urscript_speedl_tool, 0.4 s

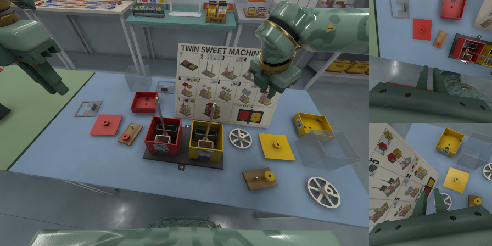R 267 289 335, 39 89 21, 47 0 -88, 19. L -286 196 239, 0 100 -1, 99 0 -14, 14. Base. Head 0 54. Camera 497, 0 81 59, 100 0 0

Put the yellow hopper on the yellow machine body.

speedl(in_tool([0.190, 0.082, 0.201, -0.29, -0.06, 0.59]), a=5) # right
rq_move(209) # right
speedl(in_tool([0.000, 0.000, 0.000, 0.00, 0.00, 0.00]), a=5) # left
rq_move(223) # left
set_base([0.000, 0.000, 0.000])
set_head([0.00, 0.00])
